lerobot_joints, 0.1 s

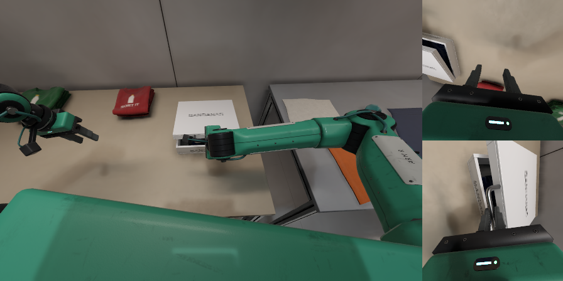R joints 72 17 -99 117 -150 78 4, 494 76 932, 55 28 -78, 78 15 61, 10. L joints 55 106 -67 130 -87 59 -145, 387 469 1023, 25 -16 -96, -16 97 -20, 51. Torso joints 693. Base. Head 8 55. Camera 126 11 1473, 57 8 -82, 14 -99 0
{"right_j1.pos": 72.4, "right_j2.pos": 16.7, "right_j3.pos": -99.1, "right_j4.pos": 117.5, "right_j5.pos": -149.8, "right_j6.pos": 78.0, "right_j7.pos": 4.5, "right_grip.pos": 9, "left_j1.pos": 55.0, "left_j2.pos": 105.8, "left_j3.pos": -66.7, "left_j4.pos": 129.7, "left_j5.pos": -87.5, "left_j6.pos": 59.1, "left_j7.pos": -144.5, "left_grip.pos": 46, "t1.pos": 693.1, "forward.pos": 0.0, "left.pos": 0.0, "turn_left.pos": 0.0, "pan.pos": 7.9, "tilt.pos": 55.0}

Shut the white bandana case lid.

{"right_j1.pos": 70.6, "right_j2.pos": 16.5, "right_j3.pos": -100.7, "right_j4.pos": 116.8, "right_j5.pos": -152.6, "right_j6.pos": 77.0, "right_j7.pos": 5.7, "right_grip.pos": 6, "left_j1.pos": 55.1, "left_j2.pos": 106.0, "left_j3.pos": -66.6, "left_j4.pos": 129.8, "left_j5.pos": -87.3, "left_j6.pos": 59.2, "left_j7.pos": -144.6, "left_grip.pos": 46, "t1.pos": 692.4, "forward.pos": 0.0, "left.pos": 0.0, "turn_left.pos": 0.0, "pan.pos": 7.9, "tilt.pos": 55.0}
